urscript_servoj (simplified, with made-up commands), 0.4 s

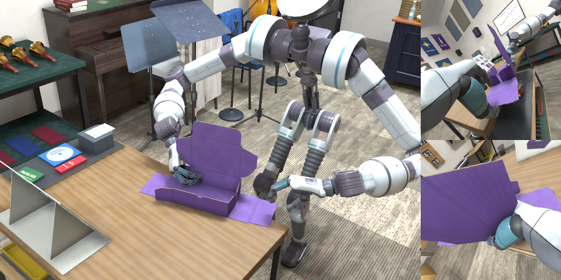R joints 58 54 -49 106 90 -43 43, 645 -116 837, -32 79 -52, 94 17 -30, 0, tips 16 45 153, 29 58 152, 6 68 153. L joints 24 53 -6 115 102 -46 -52, 595 243 868, 25 -46 -85, -45 72 -53, 58, tips 21 -19 153, 30 -97 155, 6 -97 155. Torso joints 446. Base. Camera 1692 751 1841, -68 -52 -52, -62 78 2
right: servoj([1.0132, 0.9471, -0.8502, 1.8464, 1.5787, -0.7505, 0.7546])
right: rq_move(255)
right: set_thumb([0.016, 0.045, 0.153])
right: set_index([0.029, 0.058, 0.152])
right: set_middle([0.006, 0.068, 0.153])
left: servoj([0.4182, 0.9236, -0.1085, 2.0088, 1.7878, -0.8008, -0.9134])
left: rq_move(132)
left: set_thumb([0.021, -0.019, 0.153])
left: set_index([0.030, -0.097, 0.155])
left: set_middle([0.006, -0.097, 0.155])
set_torso([0.446])
set_base([0.000, 0.000, 0.0000])

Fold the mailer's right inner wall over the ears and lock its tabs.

right: servoj([1.0084, 0.9390, -0.8549, 1.8369, 1.5771, -0.7475, 0.7435])
right: set_thumb([0.024, 0.073, 0.143])
right: set_index([0.029, 0.047, 0.147])
right: set_middle([0.006, 0.063, 0.151])
left: servoj([0.1587, 0.6544, 0.1240, 1.9898, 2.0424, -0.8198, -1.3555])
